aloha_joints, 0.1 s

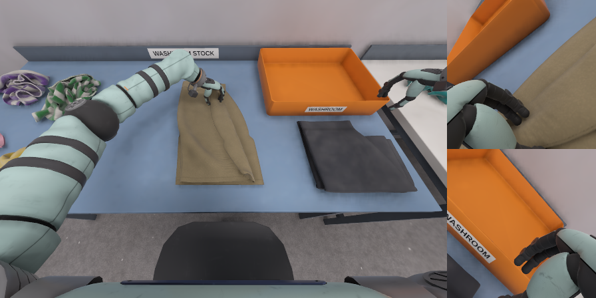R joints 21 107 -12 100 110 -55 32, 513 -480 962, 0 0 -100, 100 0 0, 40, tips 13 13 105, 18 66 106, 3 65 105. L joints 82 30 -60 53 109 -64 -16, 662 36 820, 0 0 -100, -43 90 0, 38, tips 13 -14 104, 18 -64 106, 4 -64 105. Torso joints 176. Base. Head 0 49. Camera 179 -2 1274, 48 0 -87, 0 -100 0
[1.436, 0.522, -1.050, 0.932, 1.911, -1.119, -0.277, 0.47, 0.013, -0.014, 0.104, 0.018, -0.064, 0.106, 0.004, -0.064, 0.105, 0.359, 1.866, -0.206, 1.751, 1.921, -0.962, 0.554, 0.49, 0.013, 0.013, 0.105, 0.018, 0.066, 0.106, 0.003, 0.065, 0.105, 0.176, 0.000, 0.000, 0.000, 0.000, 0.849]

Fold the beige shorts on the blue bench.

[1.437, 0.522, -1.050, 0.931, 1.911, -1.119, -0.277, 0.36, 0.013, -0.018, 0.104, 0.018, -0.057, 0.105, 0.004, -0.059, 0.105, 0.360, 1.866, -0.206, 1.750, 1.921, -0.963, 0.554, 0.49, 0.013, 0.013, 0.105, 0.018, 0.066, 0.105, 0.003, 0.066, 0.105, 0.176, 0.000, 0.000, -0.001, 0.000, 0.849]
